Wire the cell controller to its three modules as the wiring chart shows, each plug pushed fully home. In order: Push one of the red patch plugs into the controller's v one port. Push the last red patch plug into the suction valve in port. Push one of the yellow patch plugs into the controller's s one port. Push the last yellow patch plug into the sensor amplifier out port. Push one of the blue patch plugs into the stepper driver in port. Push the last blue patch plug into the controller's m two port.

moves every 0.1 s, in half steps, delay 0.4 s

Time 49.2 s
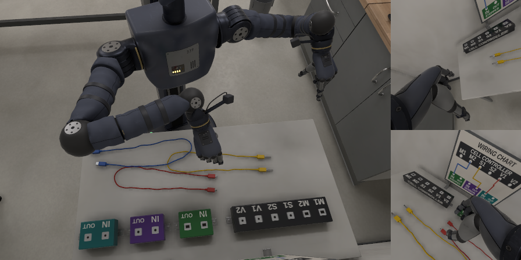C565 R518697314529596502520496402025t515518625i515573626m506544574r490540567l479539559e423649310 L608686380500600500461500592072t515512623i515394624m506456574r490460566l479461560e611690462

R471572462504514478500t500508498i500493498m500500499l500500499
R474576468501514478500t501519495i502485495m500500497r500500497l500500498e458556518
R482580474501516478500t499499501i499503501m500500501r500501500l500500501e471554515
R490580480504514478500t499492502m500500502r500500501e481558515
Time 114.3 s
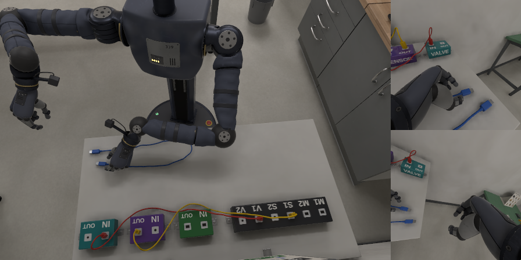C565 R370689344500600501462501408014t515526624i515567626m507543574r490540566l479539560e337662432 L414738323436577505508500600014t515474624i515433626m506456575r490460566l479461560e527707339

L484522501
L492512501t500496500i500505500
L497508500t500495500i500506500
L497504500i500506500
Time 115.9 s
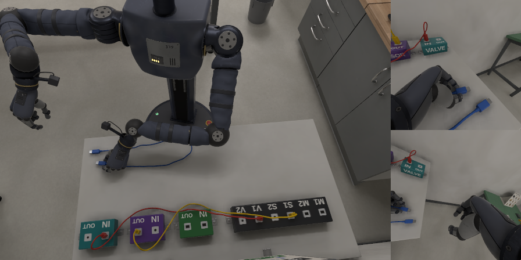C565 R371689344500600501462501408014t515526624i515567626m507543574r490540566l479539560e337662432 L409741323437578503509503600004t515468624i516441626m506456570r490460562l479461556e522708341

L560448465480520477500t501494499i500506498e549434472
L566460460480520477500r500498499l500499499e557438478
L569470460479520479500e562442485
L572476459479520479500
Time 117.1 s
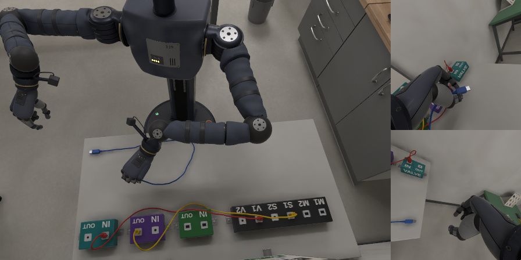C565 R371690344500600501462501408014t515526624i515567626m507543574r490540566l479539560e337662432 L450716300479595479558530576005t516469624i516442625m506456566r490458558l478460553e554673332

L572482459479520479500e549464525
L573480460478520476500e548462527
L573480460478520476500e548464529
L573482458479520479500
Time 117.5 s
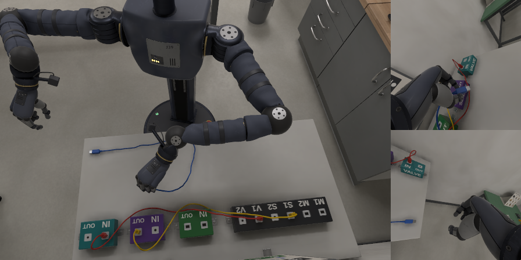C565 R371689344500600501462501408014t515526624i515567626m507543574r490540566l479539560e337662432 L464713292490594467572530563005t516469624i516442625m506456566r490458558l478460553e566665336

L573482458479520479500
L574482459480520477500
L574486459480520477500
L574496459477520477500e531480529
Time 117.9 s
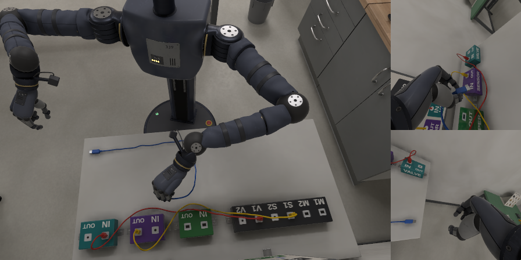C565 R371689344500600501462501408014t515526624i515567626m507543574r490540566l479539560e337662432 L481708282499588453585525546005t516469624i516442625m506456566r490458558l478460553e576658342

L573508460477520477500e526486525
L564532466479520479500e518500516
L552556472479520479500
L531564483482516481500
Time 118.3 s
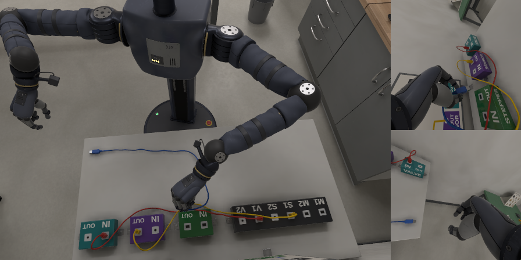C565 R371689344500600501462501408014t515526624i515567626m507543574r490540566l479539560e337662432 L497705273506579439594516529005t516469624i516442625m506456566r490458558l478460553e584653349

L512560494485512483500
L503546500492508491500
L499530502
L499514502
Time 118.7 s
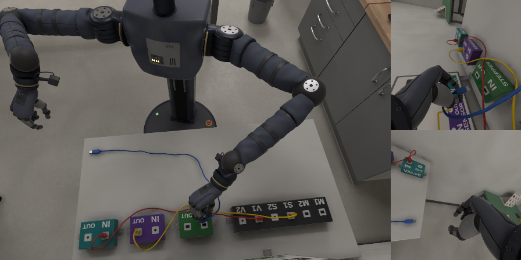C565 R371689344500600501462501408014t515526624i515567626m507543574r490540566l479539560e337662432 L509717266508566426599502512005t516469624i516442625m506456566r490458558l478459553e587656351

hold
hold
hold
L502508501495498496500
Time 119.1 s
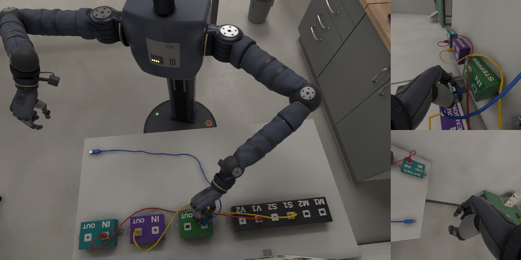C565 R371689344500600501462501408014t515526624i515567626m507543574r490540566l479539560e337662432 L509722266507564424599500510005t516469624i516442625m506456566r490458558l478459553e587661350

L503514500492496497500
L503514500494496498500
L503510500
L502510501
L500508500
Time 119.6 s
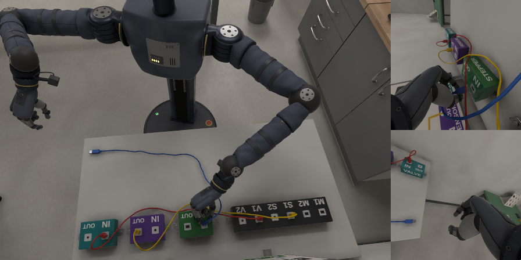C565 R370689344500600501462501408014t515526624i515567626m507543574r490540566l479539560e337662432 L509724266510562422599499511005t516469624i516442625m506456566r490458558l478459553e587665351

L500506500
Li501507498
hold
hold
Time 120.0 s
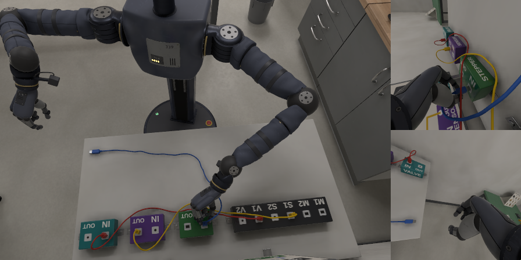C565 R371689344500600501462501408014t515526624i515567626m507543574r490540566l479539560e337662432 L510726266511561422599499512005t516469624i516442625m506456566r490458558l478460553e587667351

L503506500t501489497i502512496
L504510501t501481494i503519493
L506516499t503473489i505527487m500499499r499499499l500499499
L507520498t503469486i506530484m500499498
L510524497t504466484i507534481r500499498l500499499
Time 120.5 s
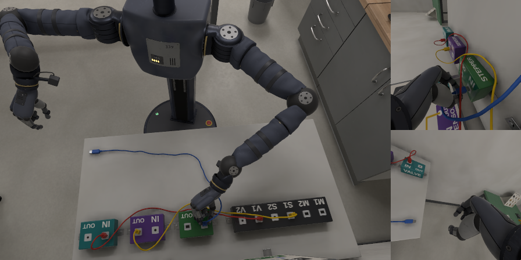C565 R371689344500600501462501408014t515526624i515567626m507543574r490540566l479539560e337662432 L509726266511561422599499512004t515469624i516442625m506456566r490458558l478460553e587667351

L512526497t505463482i508537478m500500498
L515530497t507462480i509539476
L515532497i509540476l500500499
L514532495t507462480
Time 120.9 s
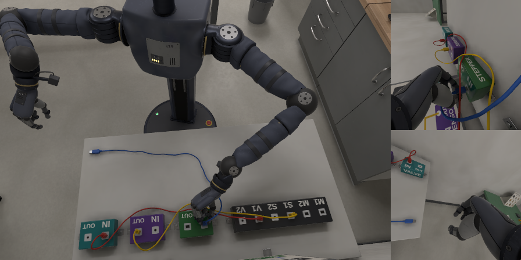C565 R370689345500600500462501408014t515526624i515567626m507543574r490540566l479539560e337662432 L510728266510560421599499512002t514466624i516442625m506455564r490457557l478458552e588669351

L512532494
hold
hold
hold
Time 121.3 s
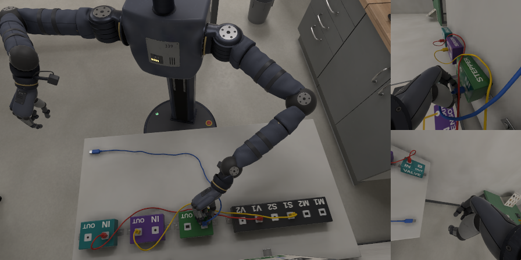C565 R370689345500600500462500408014t515526624i515567626m507543574r490540566l479539560e337662433 L510730266509560421599500512001t512464623i515440626m506455563r490457556l478458551e588671352

L507514498
L503504500
L501498498
L500494500
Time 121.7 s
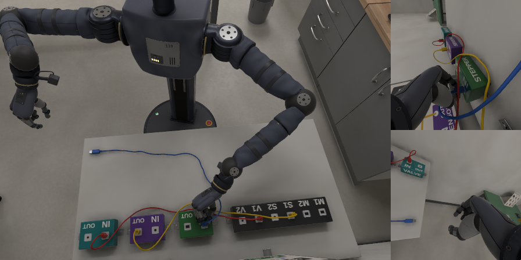C565 R370689345500600500462500408014t515526624i515567626m507543574r490540566l479539560e337662432 L510730266509560421599500512001t511464623i515440626m506455563r490457556l478458551e588671352

L500494500
hold
hold
L502498501t506467483i508539478m500500501l501500501
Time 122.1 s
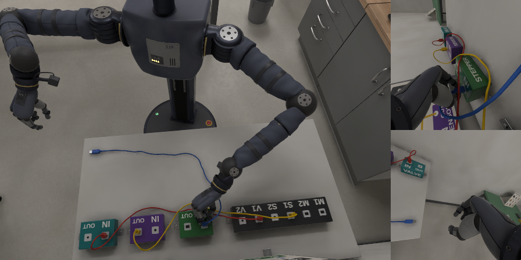C565 R371690344500600501462501408014t515526624i515567626m507543574r490540566l479539560e337662432 L510729266510561422599499512001t513464623i515440626m506455563r490457556l478458551e588670351

L502500501t504482493i504522490m500502503r500502504l500500503
Lt502502500i500501498m500500506r500503508l500501505
Lt502509501i499493499m500501506r500501505l501502505
Lt502510501i499492499r500500503
Li499493500m500500502r500500502l500500502
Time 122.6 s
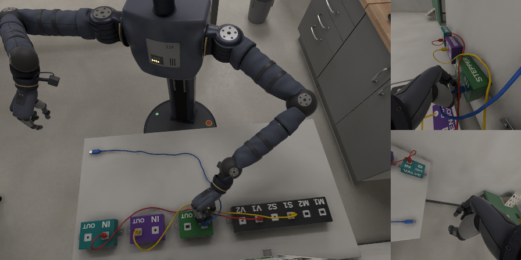C565 R371689344500600501462501408014t515526624i515567626m507543574r490540566l479539560e337662432 L510729266510561422599499512001t513465623i516440626m506456564r490458557l478458552e588670351

Lt500503501i500497501m500500502l500500502
Li500500501m500500502r500500502
L499500502t500499500i500502500m500500502r500500502
L495486519m500500502l500500501
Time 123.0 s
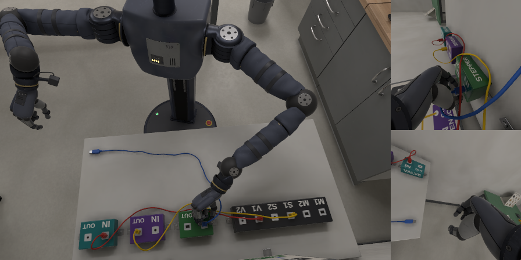C565 R371689344500600501462501408014t515526624i515567626m507543574r490540566l479539560e337662432 L510729266511561422599499512015t515475624i515431625m507457570r490459564l478460557e588670351

L494468541502498501500m500500502
L493454558505494506500l501501501
L492446567509490512500
L490444568514486518500
L488446564519482522500
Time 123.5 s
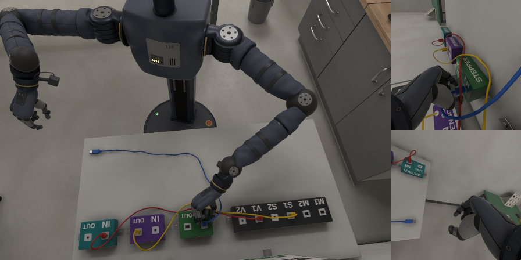C565 R371690344500600501462501408014t515526624i515567626m507543574r490540566l479539560e337662432 L510727269511561422599499513014t515474624i515432625m507457573r490460566l478460559e590669353

L475456559519480522500e508488509
L459466557519480522500e492494491
L444478553519480525500e480500477
L435488548519480525500
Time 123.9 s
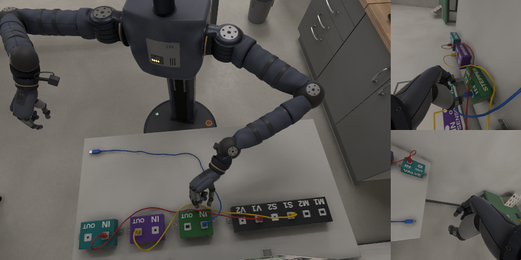C565 R371689344500600501462501408014t515526624i515567626m507543574r490540566l479539560e337662432 L508716283510568428597508521014t515474624i515432625m507457574r490460566l479461560e595666360

L433496542519480522500
L431502538519478522500
L426504534519478525500
L426506534519480525500e441522452
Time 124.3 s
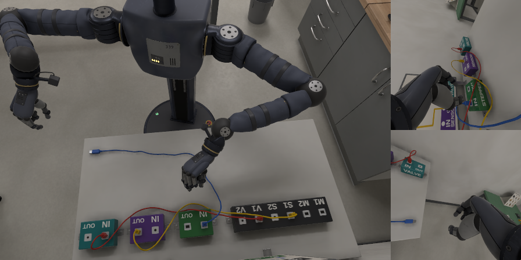C565 R371689344500600501462501408014t515526624i515567626m507543574r490540566l479539560e337662432 L498710296507580440590521538014t515474624i515433625m507457574r490460566l479461560e592666356

L426508534517480523500e435520453
L427508532517480523500
L427508532519480525500
L427506532520480523500
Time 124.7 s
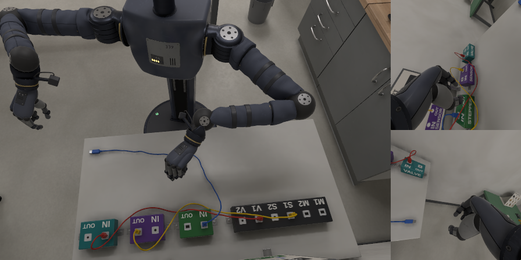C565 R371689344500600501462501408014t515526624i515567626m507543574r490540566l479539560e337662432 L482710305501588453578529555014t515474624i515433625m507457574r490460566l479461560e580670345

L427506532519480522500
L427508532517480523500e423532476
L428510535517480523500e423534482
L428508535517480523500e421536487
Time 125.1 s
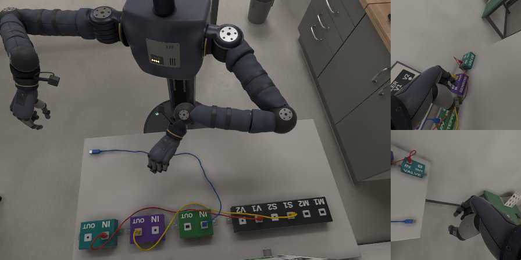C565 R371689344500600501462501408014t515526624i515567626m507543574r490540566l479539560e337662432 L465712312490593465562533571014t515474624i515433625m507457574r490460566l479461560e564677336

L429508534517480523500e419538493
L429508534517480523500e420540499
L429508534517480523500e420542506
L427510532519480525500e423540512
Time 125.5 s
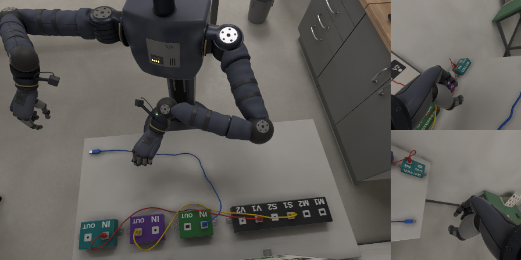C565 R371689344500600501462501408014t515526624i515567626m507543574r490540566l479539560e337662432 L449714320478595476545532584014t515474624i515433625m507457574r490460566l479461560e547685332

L429512534519480525500e424540517
L430516535517480523500e427542522
L430524532517480523500e432544529
L434532530517480523500e439546534
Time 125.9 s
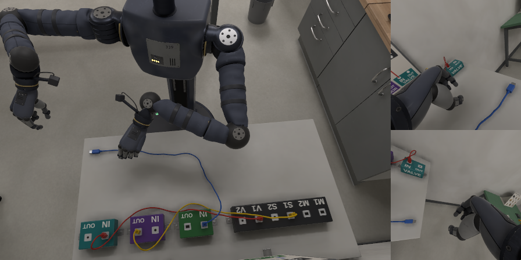C565 R370689344500600501462501408014t515526624i515567626m507543574r490540566l479539560e337662432 L432716327464592484526526593014t515474624i515433625m507457574r490460566l479461560e530693333

L443546525517480523500e454550537
L453558519517480523500e467554540
L466560512517482521500e484550538
L481554505512486517500e497540530
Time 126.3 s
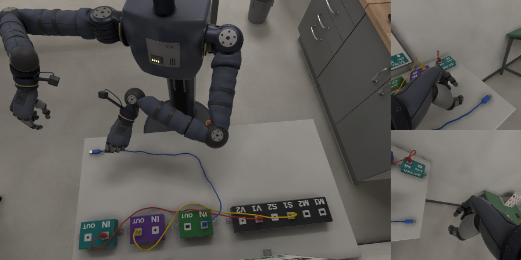C565 R370689344500600501462501408014t515526624i515567626m507543574r490540566l479539560e337662432 L416720335450586490507515599014t515474624i515433625m507457574r490460566l479461560e515703339

L492542501507492510500e504526518
L497530500
L498518499
hold
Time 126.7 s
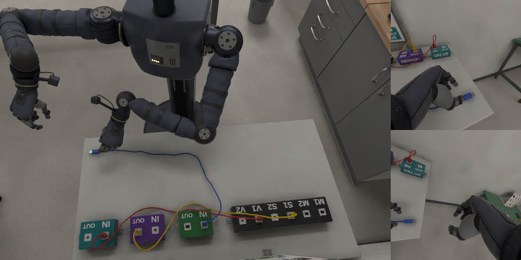C565 R370689344500600501462501408014t515526624i515567626m507543574r490540566l479539560e337662432 L406732338438578493491502600014t515474624i515433625m507457574r490460566l479461560e510713347

hold
hold
hold
L494506501
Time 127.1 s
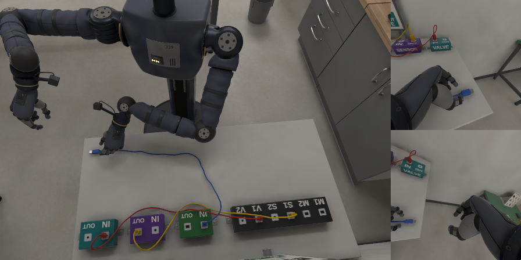C565 R370689344500600501462501408014t515526624i515567626m507543574r490540566l479539560e337662432 L405738338436577493489500599014t515474624i515433625m507457574r490460566l479461560e510715348

L488514499
L481524498
L480528497
L484522498
L491512498t500496500i500504500
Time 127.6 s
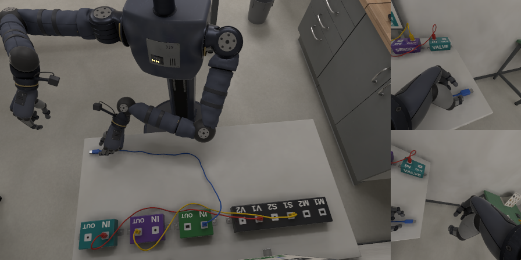C565 R371689344500600501462501408014t515526624i515567626m507543574r490540566l479539560e337662432 L404739338436577493489500599014t515474624i515433625m507457574r490460566l479461560e509716349

L496506499t500495500i500505500
L499504502
Lt500496500i501505500
L500500500t500496500i501505500
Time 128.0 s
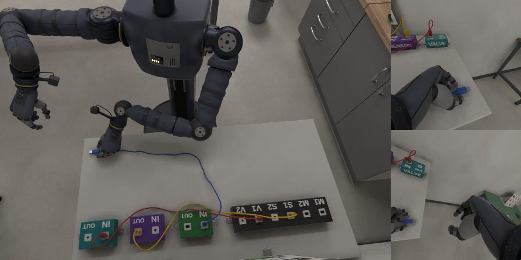C565 R370689344500600501462501408014t515526624i515567626m507543574r490540566l479539560e337662432 L400744338436577493489500599011t515472624i515434625m507457574r490460566l479461560e507717351

Lt500496500i501505500
Lt500498499i500503499
Lt501493497i501507497m500500499r500500498l500500499
Lt501487496i502512496m500500497r500500497l500500497
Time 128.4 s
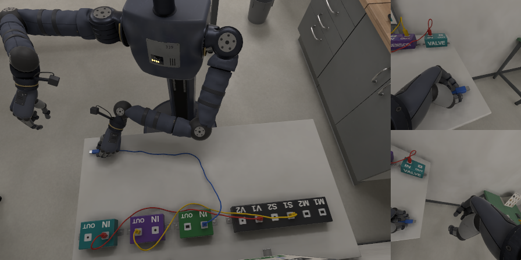C565 R370689344500600501462501408014t515526624i515567626m507543574r490540566l479539560e337662432 L400744338436577493489500599004t515468625i516439626m507457574r490460566l479461560e507717351

L500498500t501486496i502513496
L503474500497502498500m500500497r500500497l501500497e497482488
L507446498495506494500i502514495m500500497r500500497e497466475
L526428492491510488500m500500497l501499498e513450457
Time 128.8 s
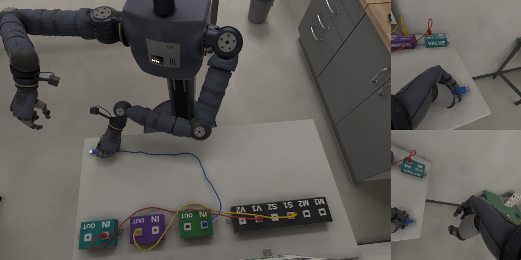C565 R370689344500600501462501408014t515526624i515567626m507543574r490540566l479539560e337662432 L400744338436577493489500599003t515467624i516441625m507457573r490460564l479461558e507717351

L554424486488514483500i502513495m500500497r500500497l500500498e535444448
L577438478485518481500e561450451
L592458475485518481500m500500497r500500497l500500498e582460459
L602474472486516482500e597464466
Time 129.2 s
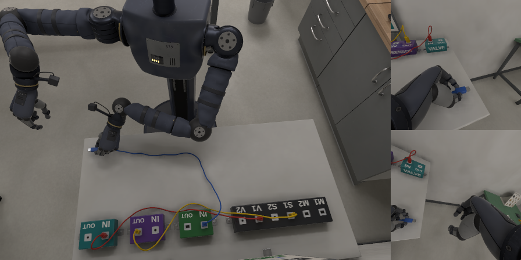C565 R370690344500600501462501408014t515526624i515567626m507543574r490540566l479539560e337662432 L403735337439579493493504600003t515467624i516441625m507457569r491460561l479461555e507711346

L604484474486516482500m500500497r499499498l500499498e604464474
L604490474485518481500e606464483
L603490471485518481500e609462493
L602490472486516482500m500499499r500498499l500499499e613460501
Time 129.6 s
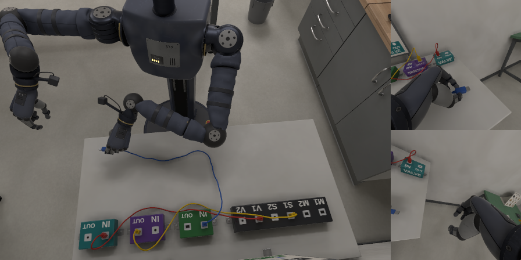C565 R371689344500600501462501408014t515526624i515567626m507543574r490540566l479539560e337662432 L422725332450586490507515599003t515467624i516441625m507456565r491460558l479461553e524701337

L604488474486516482500e613454511
L604488474486518482500e611452522
L602488472486518482500e613454534
L602490472486516482500e610454544
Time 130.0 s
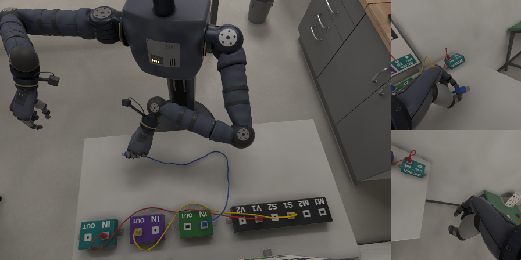C565 R371689344500600501462501408014t515526624i515567626m507543574r490540566l479539560e337662432 L448722325462591485524525594003t515467624i516441625m507456563r490458556l478459551e548693335

L602490475486516482500e604452555
L602490475485516481500e600454564
L604490474485516481500e594458575
L604490474486516482500e585460583
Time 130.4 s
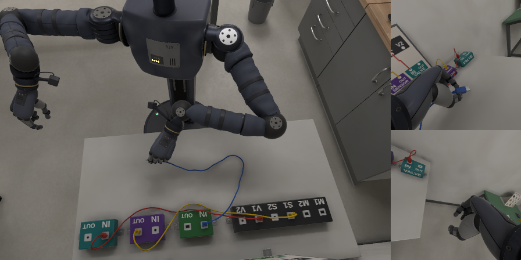C565 R371689344500600501462501408014t515526624i515567626m507543574r490540566l479539560e337662432 L468720320472594480538530587003t515467624i516441625m507455563r490457556l478459551e573683342

L604490474486518482500
L602490475486518482500
L604490474486516482500
L604490474486516482500
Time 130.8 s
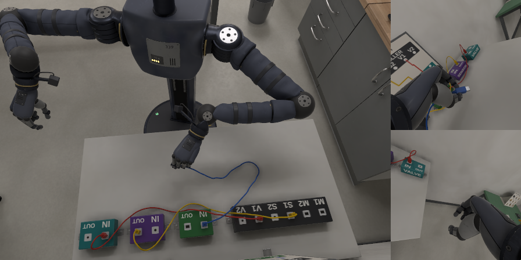C565 R371689344500600501462501408014t515526624i515567626m507543574r490540566l479539560e337662432 L494718313483594471555533577003t515467624i516441625m507455563r490457556l478459551e593673358

L604490474486516482500
L604490474483516482500
L602492472483518482500
L601492474486516482500
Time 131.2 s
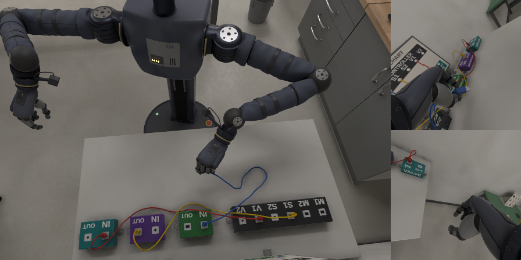C565 R371689344500600501462501408014t515526624i515567626m507543574r490540566l479539560e337662432 L515716308491593464567533567003t515467624i516441625m507455563r490457556l478459551e606667378

L601492474486516482500
L599490476485516481500
L599492476485516481500e506500532
L599492476486518482500e505504524
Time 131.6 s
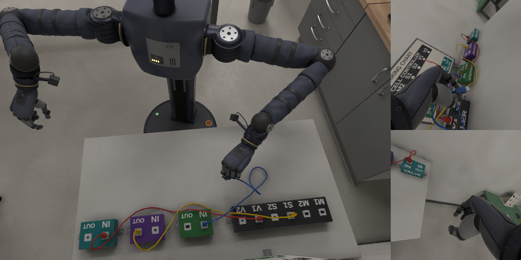C565 R371689344500600501462501408014t515526624i515567626m507543574r490540566l479539560e337662432 L537714302498589454579530554003t515467624i516441625m507455563r490457556l478459551e611665394

L601492474486518482500e502506517
Re498500499 L604492474485518481500e501508511
L602492475485518481500e499508502
L602492472485518481500e498506493
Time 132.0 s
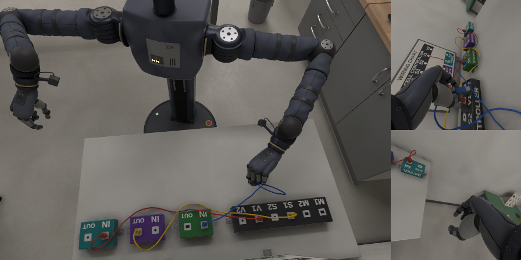C565 R371689344500600501462501408014t515526624i515567626m507543574r490540566l479539560e337662432 L563711295504582443589523539003t515467624i516441625m507455563r490457556l478459551e612664402

L603498471485516481500t502486496l500499500
L598512464485516481500
L591530457486516479500
L567542456486514482500
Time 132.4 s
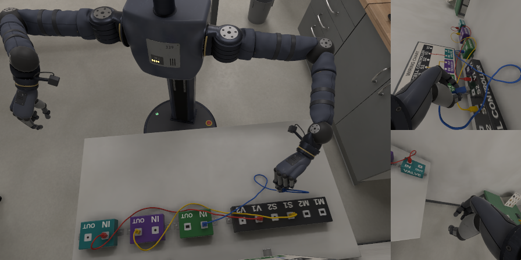C565 R371689344500600501462501408014t515526624i515567626m507543574r490540566l479539560e337662432 L583709290507575435595515527003t515467624i516441625m507455563r490457556l478459551e612666403

L539552459489512484500
L518546471493508490500
L505532481
L502518491
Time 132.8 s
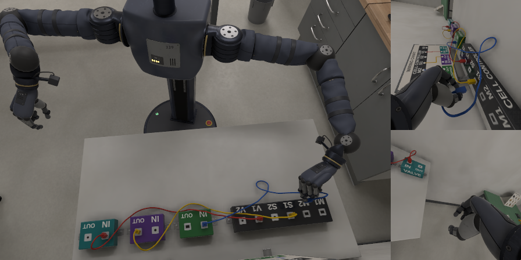C565 R371689344500600501462501408014t515526624i515567626m507543574r490540566l479539560e337662432 L602715281508567426599504514003t516466624i516441625m507455563r490457556l478458551e611666393

hold
hold
hold
hold
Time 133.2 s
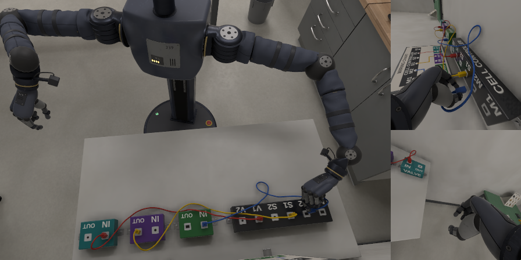C565 R371689344500600501462501408014t515526624i515567626m507543574r490540566l479539560e337662432 L604722276508564424599500511003t516466624i516441625m507455563r490457556l478458551e609666386

L500506497503502500500
L501512496506504499500
L501514496e496496482
L500512497e497496490
L500510500
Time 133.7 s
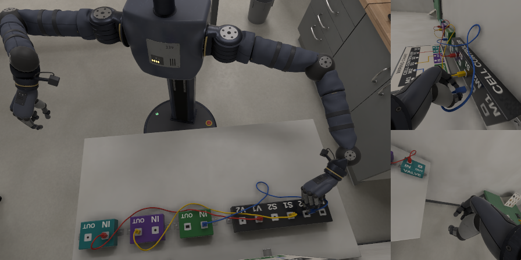C565 R371689344500600501462501408014t515526624i515567626m507543574r490540566l479539560e337662432 L604723276508565424599500510003t516466624i516441625m507455563r490457556l478458551e609666385

L500510503
L500508500
L500504500
hold
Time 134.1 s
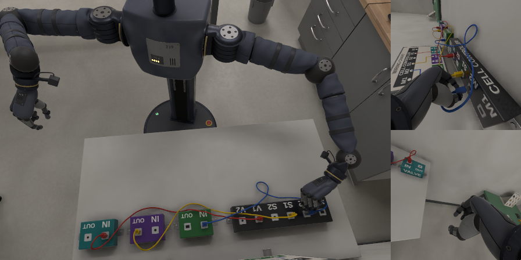C565 R371690344500600501462501408014t515526624i515567626m507543574r490540566l479539560e337662432 L604726275507566425600499509003t516466624i516441625m507455563r490457556l478458551e608666383

hold
L503506500t502483494i503517494
L506510499t504471487i506528487m499500501r500500501l501501501
L506516499t505462480i508536479
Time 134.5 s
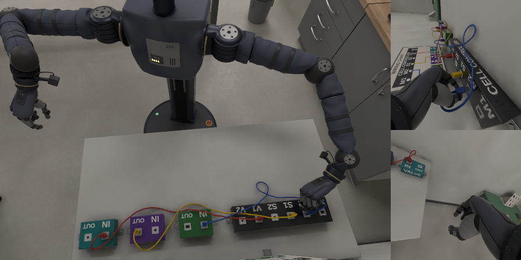C565 R370689344500600501462501408014t515526624i515567626m507543574r490540566l479539560e337662432 L604726275507566425600499509003t515466624i516441625m507455563r490457556l478458551e608666383

L507520498i508537478r499500500
L510524497t505463480i508538478m500500499l500499500
L513526500r500499499l500499499
L513530500
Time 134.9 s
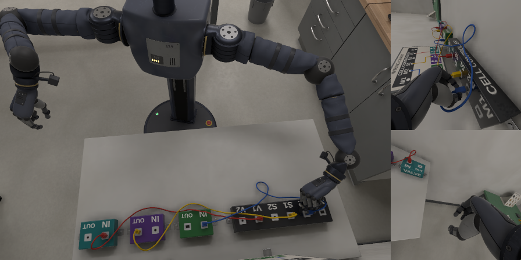C565 R370689344500600500462501408014t515526624i515567626m507543574r490540566l479539560e337662432 L605727275507566425600500509001t515465624i516441625m506455564r490457557l478459551e607667382

L512532497
L512532497t508466482
L510528497t507465481i509540477
hold
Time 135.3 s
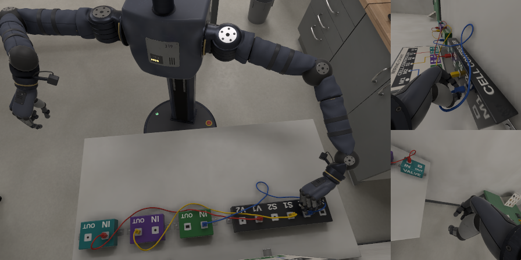C565 R370690345501600500462500408014t515526624i515567626m507543574r490540566l479539560e337662432 L605729275506565424600500509001t513463623i515439625m506455563r490457556l478458551e607669381

L510526497504500498500
hold
hold
L504514498
